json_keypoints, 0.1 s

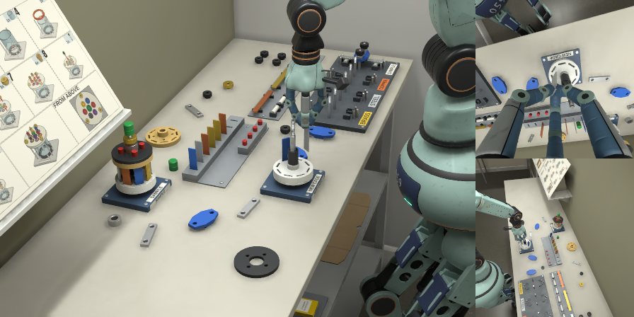R 305 -15 162, 0 0 -100, 96 29 0, 0, tips 0 -9 146, 6 4 146, -5 4 146. Base. Camera 636 1422 977, -10 -84 -52, -99 14 -4
{"arm": {"points": [305.3, -14.5, 282.4, 295.3, -17.7, 162.4, 314.5, -12.0, 162.3], "thumb": [0.0, -9.5, 146.4], "index": [5.7, 4.3, 146.0], "middle": [-5.4, 4.4, 146.2]}, "base": [0.0, 0.0, 0.000]}

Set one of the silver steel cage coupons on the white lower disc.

{"arm": {"points": [304.8, -14.4, 261.9, 295.1, -17.3, 142.0, 314.5, -12.4, 141.9], "thumb": [0.0, 4.3, 139.2], "index": [-9.1, -4.7, 135.2], "middle": [9.7, -5.4, 135.2]}, "base": [0.0, -0.2, 0.000]}
